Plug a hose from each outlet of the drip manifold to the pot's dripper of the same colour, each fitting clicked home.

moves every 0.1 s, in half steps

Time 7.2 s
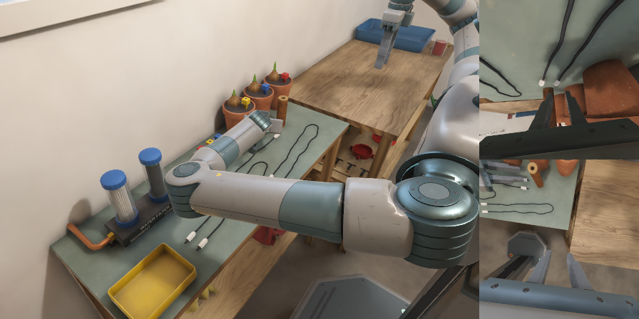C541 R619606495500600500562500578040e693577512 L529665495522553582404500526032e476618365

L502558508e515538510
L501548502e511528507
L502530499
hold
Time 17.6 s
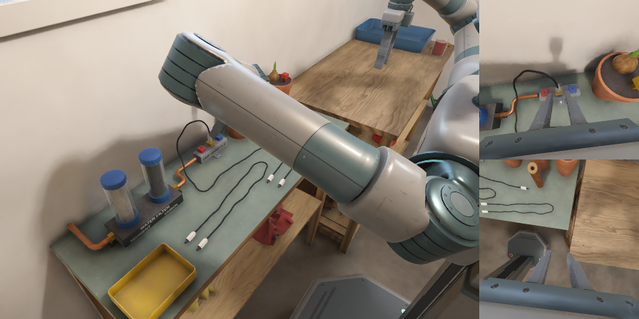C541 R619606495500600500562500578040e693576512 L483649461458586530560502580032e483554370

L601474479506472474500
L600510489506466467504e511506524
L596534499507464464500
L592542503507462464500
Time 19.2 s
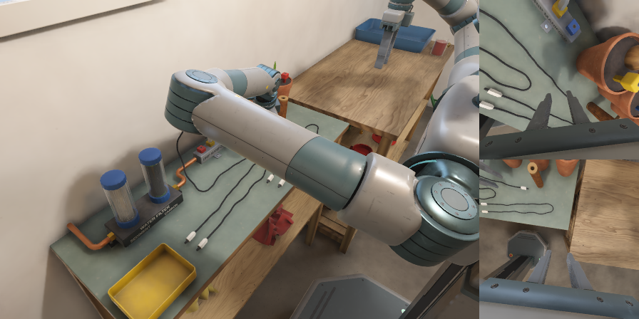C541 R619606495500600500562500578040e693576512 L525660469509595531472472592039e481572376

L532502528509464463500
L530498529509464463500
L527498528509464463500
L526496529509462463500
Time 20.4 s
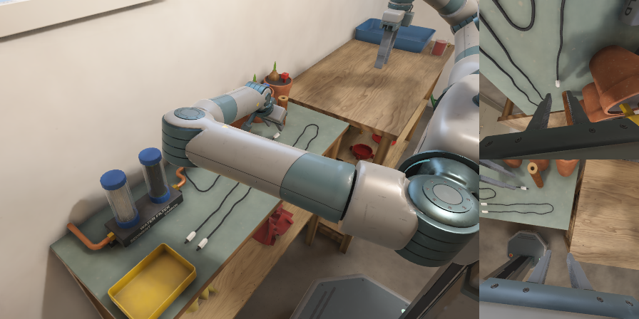C541 R619606495500600500562500578040e693576512 L535659485533575556416497554039e476589372

hold
hold
hold
hold
hold
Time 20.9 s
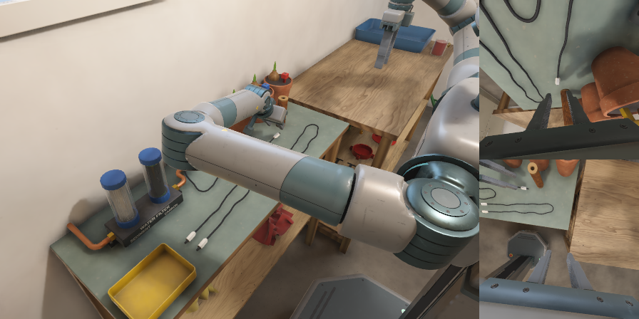C541 R619606495500600500562500578040e693577512 L536659486534573559413500550039e476591371

L505520504501502502496
L509542511501502502492
L511560515
L510566513500502500490
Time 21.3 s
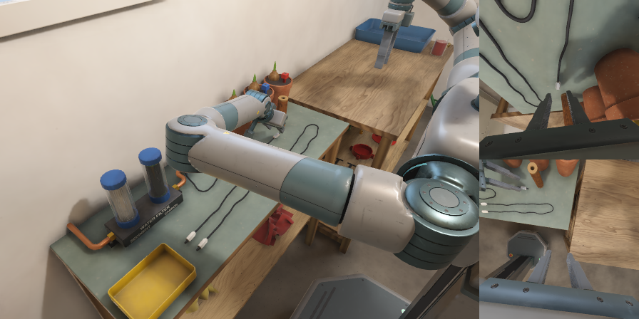C541 R619606495500600500562500578040e693577512 L537665488534573559414500551033e477594373

L506558506
L503548501
L501528497
L501514497
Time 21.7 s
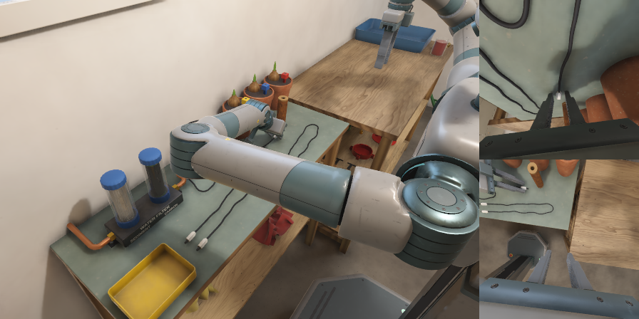C541 R619606495500600500562500578040e693577512 L537673489535573559414500551029e478600375

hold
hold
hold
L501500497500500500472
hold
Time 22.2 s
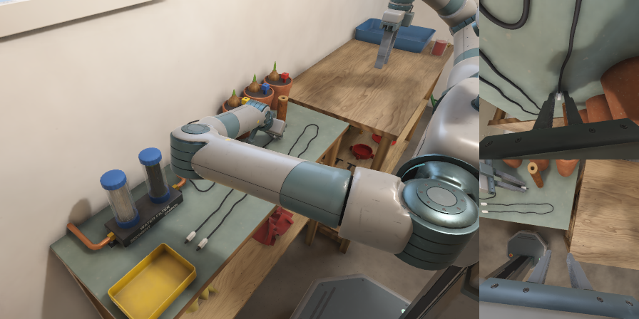C541 R619606495500600500562500578040e693577512 L537673489535573559414500551014e478601375

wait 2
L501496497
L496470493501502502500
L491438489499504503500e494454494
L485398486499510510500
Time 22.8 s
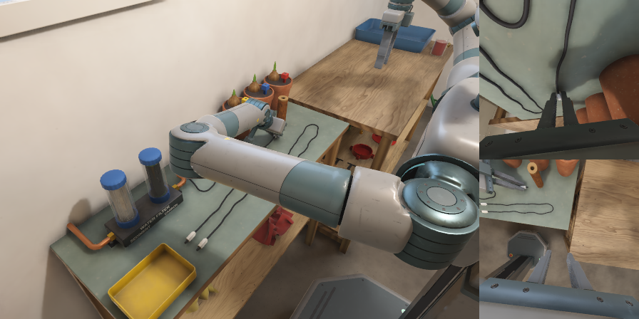C541 R619606495500600499562501578040e693577512 L537670488535573559414499552014e477598374

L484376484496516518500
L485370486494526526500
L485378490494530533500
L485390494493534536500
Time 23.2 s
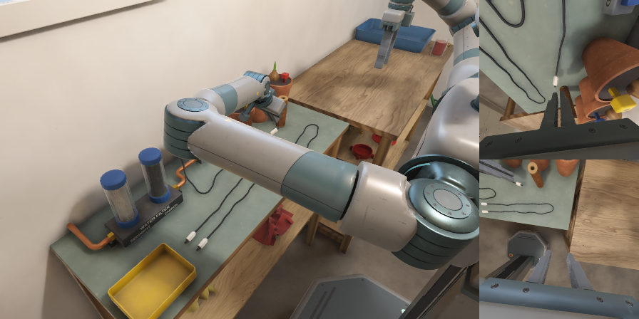C541 R619606495500600500562500578040e693577512 L534651486532579553421491561000e478583374

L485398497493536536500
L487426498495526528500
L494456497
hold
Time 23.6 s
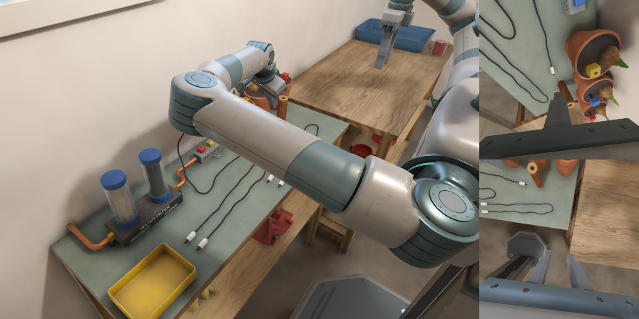C541 R620606495500600500562500578040e692577512 L532638486526585546434481573000e481573377

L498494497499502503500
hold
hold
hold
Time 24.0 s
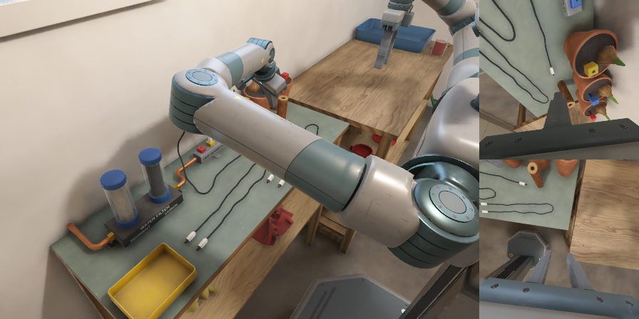C541 R619606495500600500562500578040e692577512 L532637486526585545435480574000e482572377

L501512497506494490510
L500528500511488482516
L498544501516482472500
L498552501521478468509
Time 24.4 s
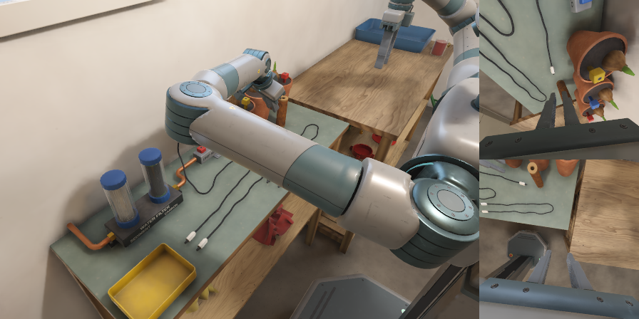C541 R619606495500600500562501578040e692577512 L532642487530580552429483568025e479577375

L498554501521476465500
L500556500522476462508
L498554501522476462500
L498556501522476462507
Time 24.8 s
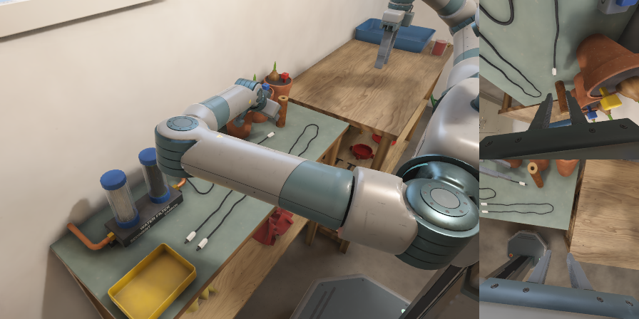C541 R619606495500600500562501578040e693577512 L531651488537567565418491556040e474591367

L498550501521478465500
L497544499520480470500
L499530498514486480500
L499514498507492489500
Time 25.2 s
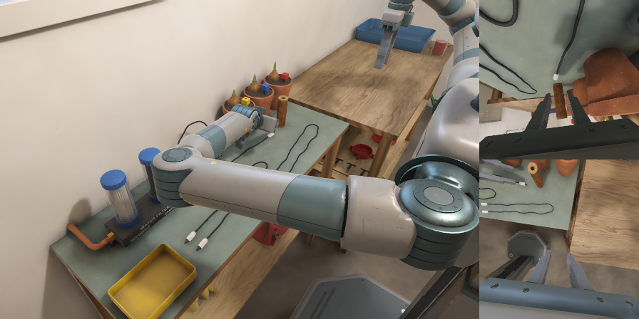C541 R619606495500600500562500578040e693577512 L531658488539555574412499548040e472605361

Le501506502
L501498497
hold
hold
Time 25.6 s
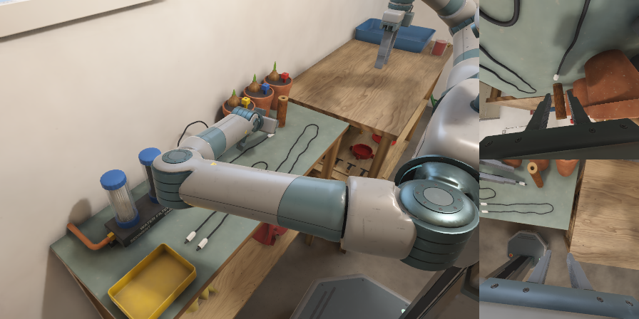C541 R620606495500600500562501578040e692577512 L531658488539553575411500547040e471606360

hold
hold
L505520504500502500493
L509542511500504500490
L511562515
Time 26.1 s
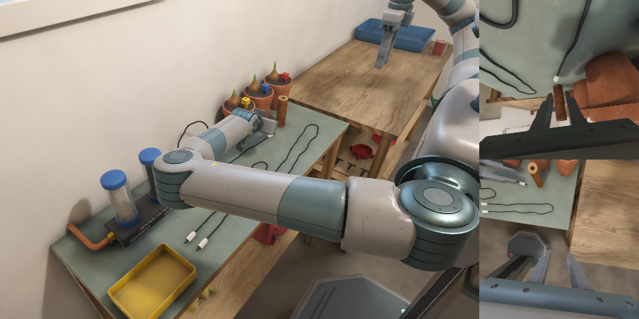C541 R619606495500600500562500578040e692577512 L531661489540553575412500547030e472607361

L508564514500504500500
L504558507
L501546502
L503530498
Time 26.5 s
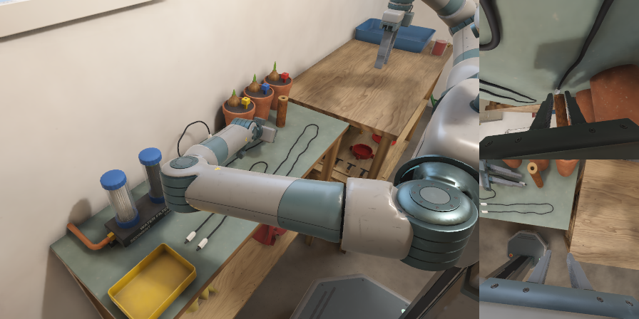C541 R619606495500600500562500578040e692577512 L532670491542553574413500549030e474614364

hold
hold
hold
L501500497500500500470
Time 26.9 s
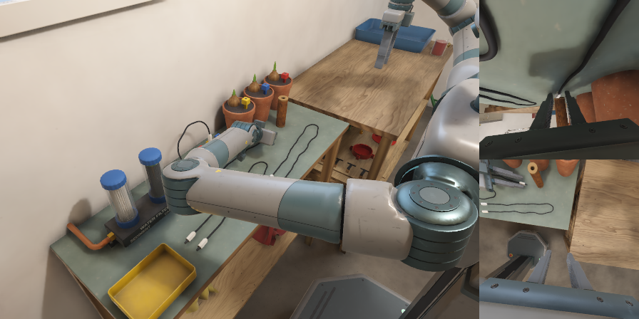C541 R619606495500600500562500578040e692577512 L532672491541553574413500549030e474615364

hold
hold
hold
hold
hold
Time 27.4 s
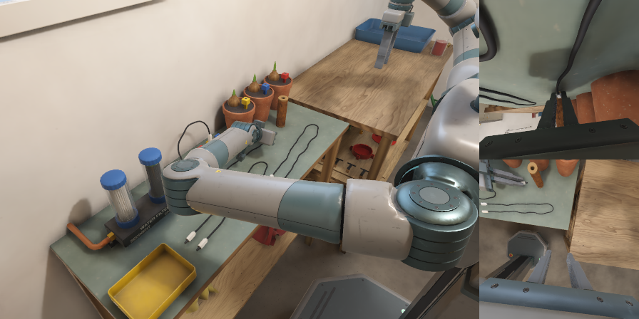C541 R619606495500600500562500578040e692577512 L532672491541553574413500549014e474615364

L500470491e496474500
L497438486500502504500
L498400476498510513500
L506384467495518524500
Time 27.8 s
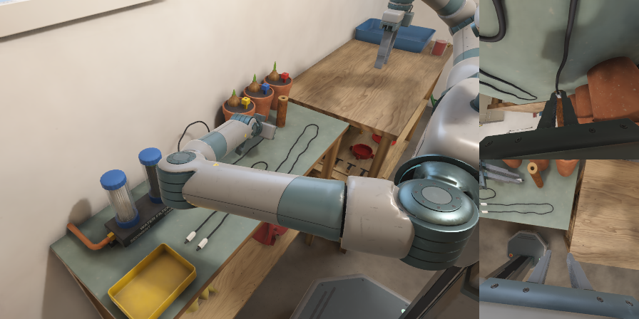C541 R619606495500600500562500578040e693577512 L531663489541555573414497551014e473609363

L518388462491524533500
L526402460489528538500
L529416463489530541500
L528424464489532541500
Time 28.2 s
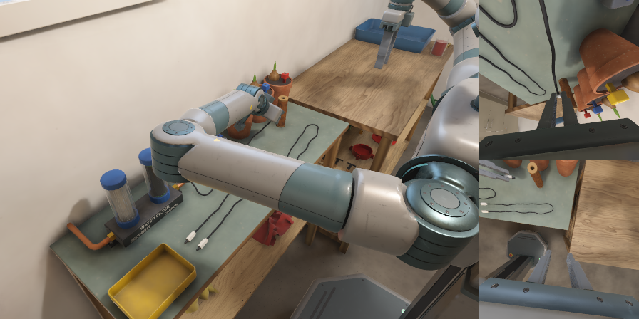C541 R619606495500600500562500578040e693577512 L535648483539567564424484563014e472591364

L530428464489532541500
L529430465487532542500e528396530
L526432465487530542500
L521434468487530542500
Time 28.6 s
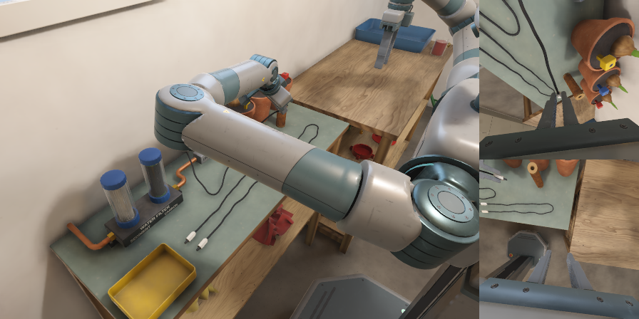C541 R619606495500600500562500578040e692577512 L539637478532579553441473576014e476575368

L516438472489530541500
L509442476489532541500
L502448483489532541500
L496452489489530541500
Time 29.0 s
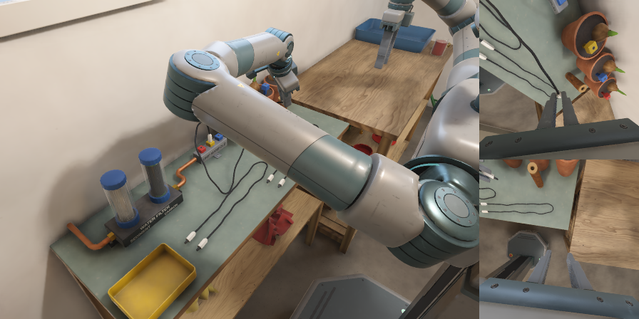C541 R619606495500600500562500578040e692577512 L540628475522588543462467586014e482562372

L487458494490530543500
L483462498490530543500
L476466502488530544500
L471470505487530542500
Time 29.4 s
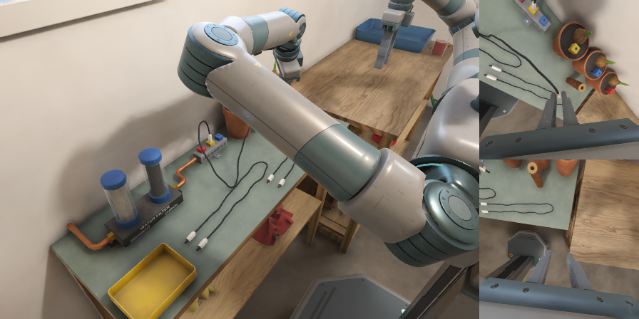C541 R619606495500600500562500578040e692577512 L538623475507593535485466593014e489553377

L466474510490530543500
L461476513490530543500
L457480517490532543500
L454482519490530543500
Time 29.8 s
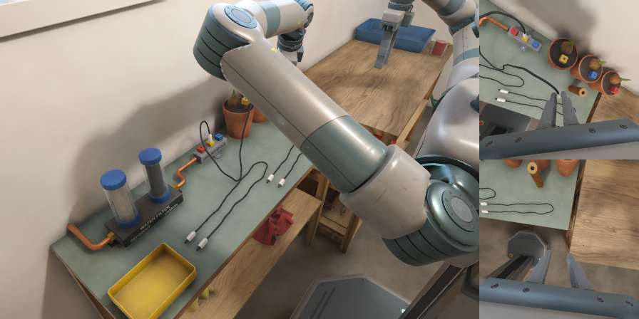C541 R619606495500600500562500578040e692577512 L531619478491595529508472596014e496548383

L449486524490530543500e546476536
L446488526490530543500
L443490530490530543500
L440492532490530543500
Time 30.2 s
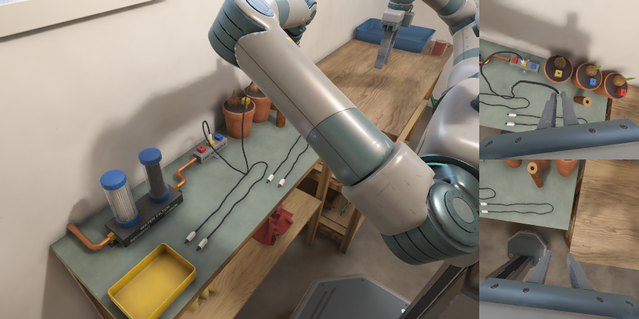C541 R619606495500600500562500578040e692577512 L523618483474593526530482594014e503544388

L437496536490530543500
L435498535489530541500
L441498534491528537500
L450498529493522532500
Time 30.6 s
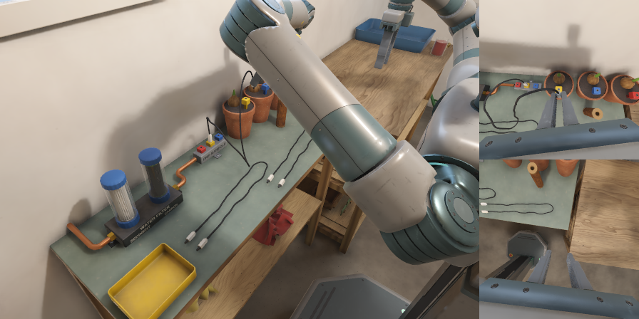C541 R619606495500600500562500578040e692577512 L513618489459587526547495588014e508544393

L469498518496514521500
L483498507
hold
hold
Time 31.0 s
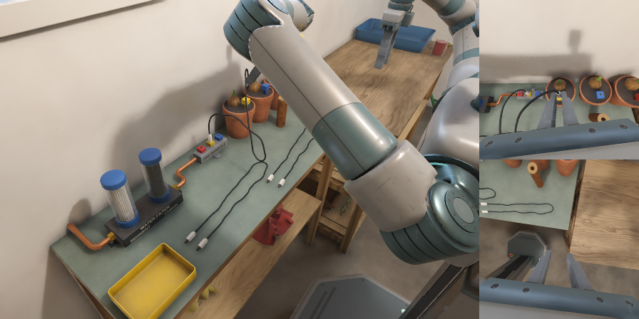C541 R619606495500600500562500578040e692577512 L510618491454585527551500586014e509544394

hold
hold
L496514500498500501500
L492530502495500503500
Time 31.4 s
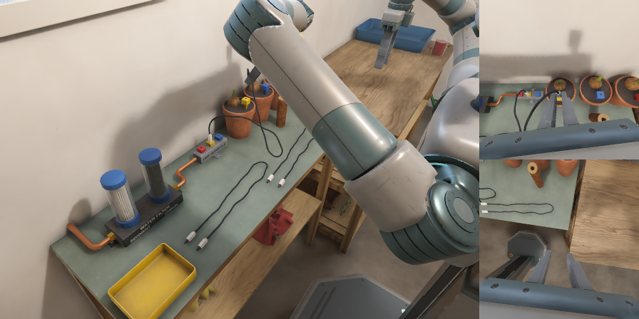C541 R619606495500600500562500578040e692577512 L510619491454585527551500586014e509545395

L489544501
L491546500
L495538498
L498530497498502501500
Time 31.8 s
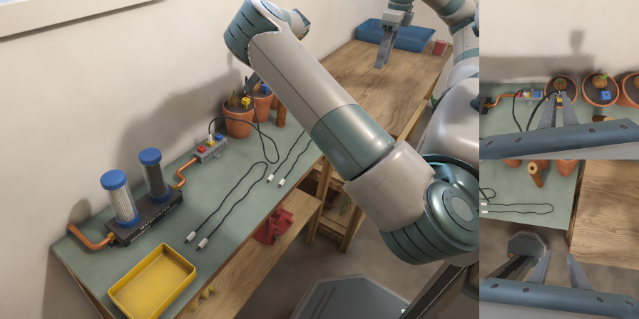C541 R619606495500600499562500578040e692577512 L508626492453585525551503586014e509548397

L500524496
L501522497
L501522497
L501522497
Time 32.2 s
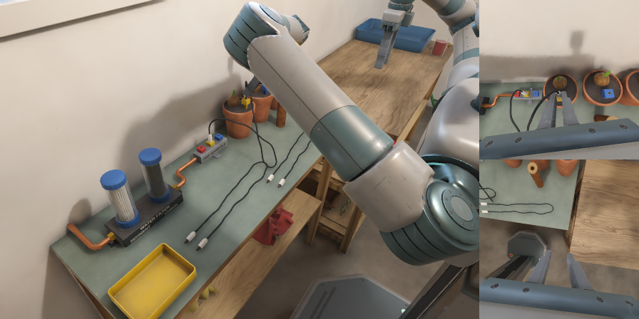C541 R619606495500600500562500578040e692577512 L508629491453585524551504586014e509551398

L500522496
L500528496
L501534497
L501540497
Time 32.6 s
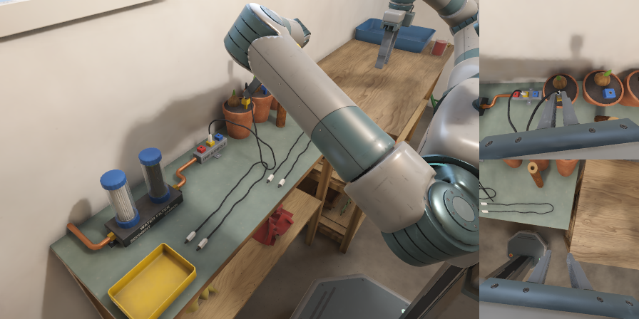C541 R620605494500600500562500578040e692577512 L508631491451584526551503586014e509551398

L501546497
L501552497
hold
L500542496
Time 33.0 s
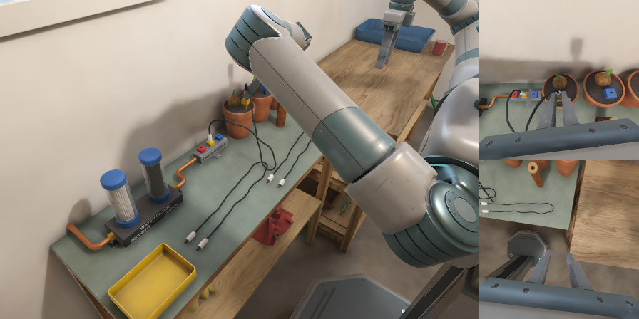C541 R620605494500600500562500578040e692577512 L508632492450582527551503586014e509552399

L500526496
L500510496
L500500496e503498501
L500492496
